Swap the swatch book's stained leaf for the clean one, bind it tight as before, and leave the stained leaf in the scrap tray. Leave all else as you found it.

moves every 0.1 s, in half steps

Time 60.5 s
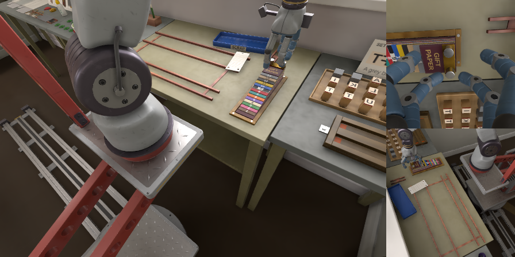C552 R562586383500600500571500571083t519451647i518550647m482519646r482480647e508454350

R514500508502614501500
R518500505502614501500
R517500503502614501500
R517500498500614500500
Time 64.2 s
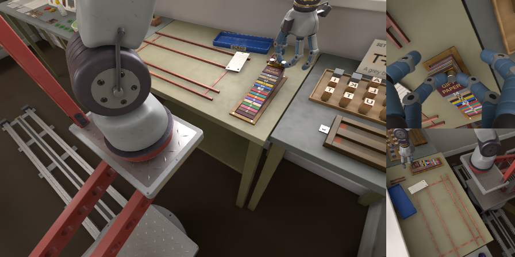C552 R569588382500600500550500413083t519451647i518550647m482514644r482488644e512457350

R489500512500386500500
R485500510500386500500
R484498507500386500500
R485498503500386500500
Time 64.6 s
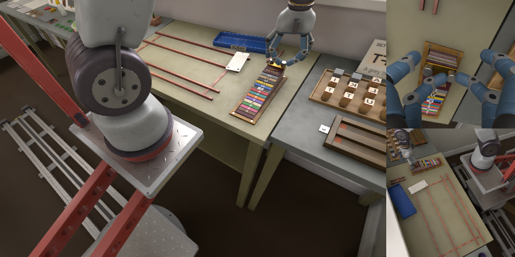C552 R566588384500600500597500477083t519451647i518550647m482514644r482487644e511457351

R484500500500386500500
R484500496501386498500
R485498494499386497500
R487498490498386499500
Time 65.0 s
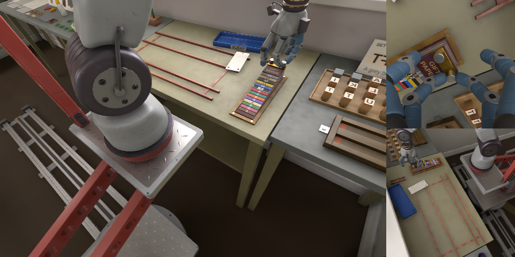C552 R563588384500600501589500546083t519451647i518550647m482514644r482487645e509455351

R489500487498386499500
R493500484500386500500
R495498484500386500500
R500498484498386499500
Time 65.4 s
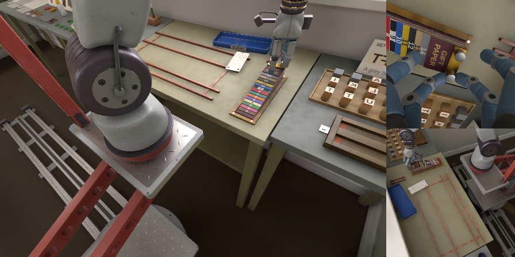C552 R560588381500600501527499596083t519451647i518550647m482513644r482486645e508454349

R503498483498386499500
R504500484498386499500
R508500486500386500500
R511500488500386500500
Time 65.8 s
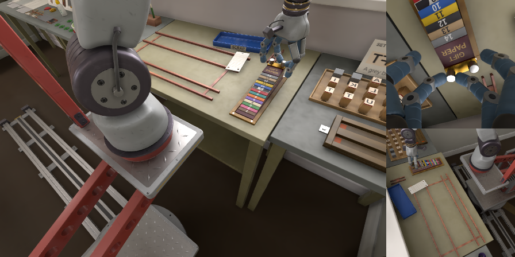C552 R561588377500600500440500580083t519451647i518550647m482513644r482486645e508454347

R513500489498386499500
R516500493498386499500
R516500495498388499500
R515500497500398500500
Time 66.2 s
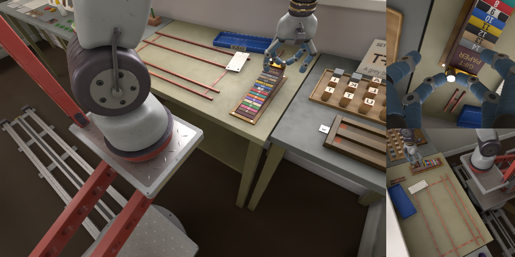C552 R564588375500600500401500512083t519451647i518550647m482514644r482487645e510454347

R513500501500414500500
R508500502500448500500
hold
R500500500
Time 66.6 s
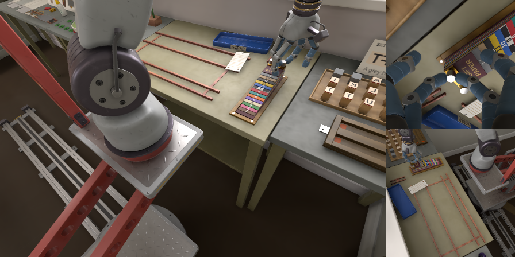C552 R566588376500600500404500471083t519451647i518550647m482514644r482487645e511455347

hold
R500500500500500500500
R500498500
R500496500
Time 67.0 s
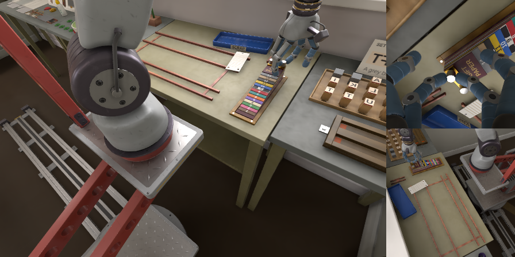C552 R566588376500600500404500471083t519451647i518550647m482514644r482487645e511455347

R500494500
R500494500
hold
hold
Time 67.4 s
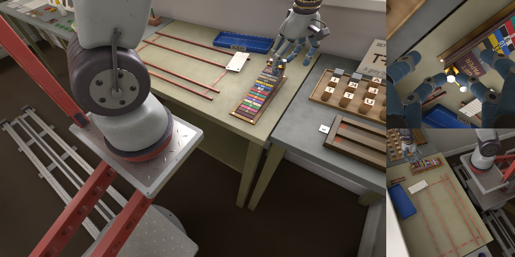C552 R566587376500600500404500471083t519451647i518550647m482514644r482487645e510455347

hold
R497490501500506500500
R495480502500518500500
R484476505500548500500
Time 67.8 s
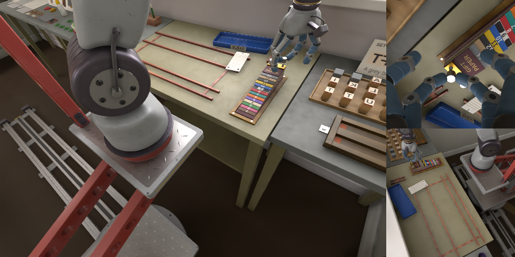C552 R565584376500600500402500481083t519451647i518550647m482514644r482487645e509454346

R474480510500578500500
R466486515500598500500
R466492520502608501500
R466498524502612501500
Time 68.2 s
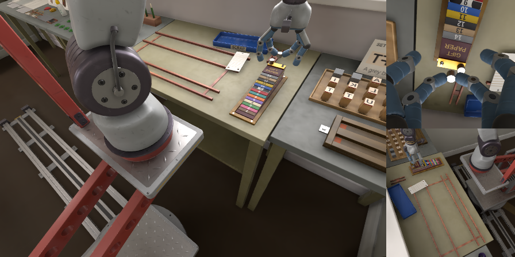C552 R558582379500600500413500549083t519451647i518550647m482514644r482487645e503451346

R466498527501614503500
R468498528501614503500
R472500530500614500500
R475502532500612500500
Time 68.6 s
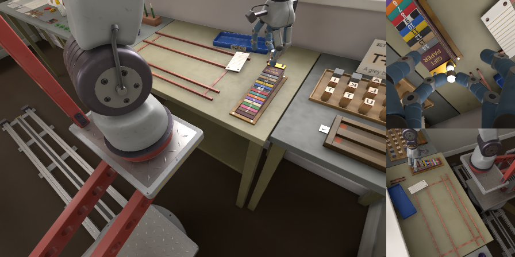C552 R552582385501600500476500597083t519451647i518550647m482514644r482487645e500450348

R477504533501612503500
R479506534501610503500
R478512536502604501500
R470526536500578500500
